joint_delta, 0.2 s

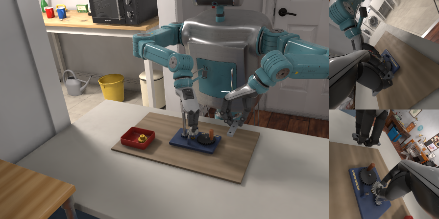R joints 109 0 -93 70 -105 57 -145, 594 124 72, 0 0 -100, 75 66 0, 4, tips 16 33 124, 16 59 125, 6 45 63. L joints 101 61 -76 97 112 -70 -52, 546 257 105, 17 2 -98, -14 99 0, 13, tips 15 -31 124, 20 -58 126, 4 -59 125. Torso joints 187. Base. Camera 1330 564 614, -70 -53 -48, -57 82 -7

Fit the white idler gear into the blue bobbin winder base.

R495500497501495496503496t502516495i502486495m500500500 L500500500500500500500487t502482494i500512495m500506497
